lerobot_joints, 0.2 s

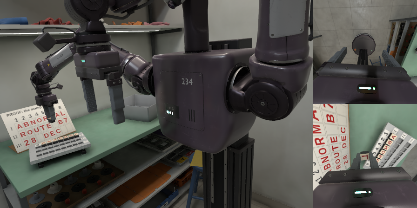R joints -29 133 -47 65 -12 64 -94, 327 -740 152, -2 3 -100, -36 93 3, 26. L joints 166 9 -124 105 -49 68 -172, 374 7 344, 0 0 -100, 0 -100 0, 110. Torso joints 668. Base. Camera 553 400 469, -61 -75 -27, -76 65 -8
{"right_j1.pos": -28.6, "right_j2.pos": 133.1, "right_j3.pos": -46.7, "right_j4.pos": 64.6, "right_j5.pos": -12.2, "right_j6.pos": 63.8, "right_j7.pos": -93.7, "right_grip.pos": 23, "left_j1.pos": 166.1, "left_j2.pos": 9.3, "left_j3.pos": -123.9, "left_j4.pos": 104.9, "left_j5.pos": -48.9, "left_j6.pos": 67.5, "left_j7.pos": -171.8, "left_grip.pos": 100, "t1.pos": 667.7, "forward.pos": 0.0, "left.pos": 0.0, "turn_left.pos": 0.0}

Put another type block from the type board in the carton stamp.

{"right_j1.pos": -29.0, "right_j2.pos": 133.6, "right_j3.pos": -45.4, "right_j4.pos": 65.1, "right_j5.pos": -13.2, "right_j6.pos": 63.6, "right_j7.pos": -92.0, "right_grip.pos": 18, "left_j1.pos": 166.0, "left_j2.pos": 9.4, "left_j3.pos": -124.3, "left_j4.pos": 104.9, "left_j5.pos": -48.9, "left_j6.pos": 67.5, "left_j7.pos": -172.1, "left_grip.pos": 100, "t1.pos": 667.8, "forward.pos": -0.2, "left.pos": -0.2, "turn_left.pos": 0.0}
